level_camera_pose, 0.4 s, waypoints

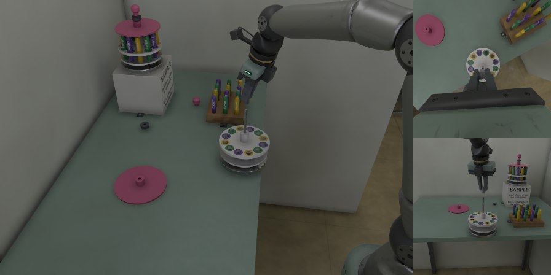R 102 532 852, -22 97 15, 56 0 83, 14. Base. Camera 767, -1 62 78, 100 2 0
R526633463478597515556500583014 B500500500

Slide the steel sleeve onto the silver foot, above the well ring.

R526636463478597515556500583009
